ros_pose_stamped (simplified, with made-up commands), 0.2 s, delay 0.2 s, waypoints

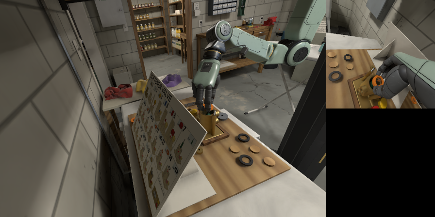R 465 248 154, 0 0 -100, 42 91 0, 34, tips 19 27 149, 31 79 150, 8 81 149, -14 51 67. Base. Camera 499 752 476, 24 -80 -55, -97 -20 -13
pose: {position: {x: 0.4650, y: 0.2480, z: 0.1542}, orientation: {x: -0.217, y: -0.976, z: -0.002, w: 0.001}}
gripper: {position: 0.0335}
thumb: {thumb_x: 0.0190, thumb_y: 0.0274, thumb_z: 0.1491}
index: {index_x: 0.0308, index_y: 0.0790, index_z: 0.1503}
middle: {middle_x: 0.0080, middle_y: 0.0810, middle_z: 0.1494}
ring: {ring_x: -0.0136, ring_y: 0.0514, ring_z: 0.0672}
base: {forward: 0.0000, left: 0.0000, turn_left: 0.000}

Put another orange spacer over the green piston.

pose: {position: {x: 0.4651, y: 0.2481, z: 0.1401}, orientation: {x: -0.217, y: -0.976, z: -0.003, w: 0.000}}
gripper: {position: 0.0187}
thumb: {thumb_x: 0.0203, thumb_y: 0.0406, thumb_z: 0.1461}
index: {index_x: 0.0296, index_y: 0.0715, index_z: 0.1486}
middle: {middle_x: 0.0079, middle_y: 0.0764, middle_z: 0.1479}
ring: {ring_x: -0.0135, ring_y: 0.0514, ring_z: 0.0671}
base: {forward: -0.0003, left: 0.0000, turn_left: 0.000}
